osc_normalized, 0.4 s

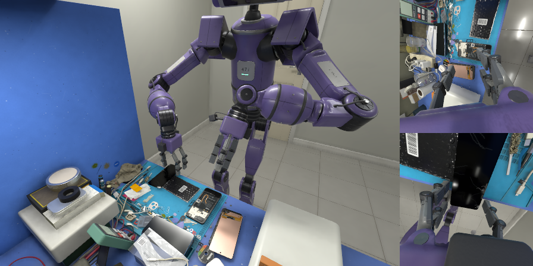R 449 -180 18, 0 6 -100, 3 -100 -6, 88. L 501 84 173, 45 -12 -89, -86 -34 -39, 60. Camera 980 297 563, -76 -46 -46, -52 85 0

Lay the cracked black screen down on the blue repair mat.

[-0.026, 0.003, 0.215, 0.002, -0.016, 0.001, -0.37, 0.000, 0.000, 0.000, 0.000, 0.000, 0.000, 0.07]
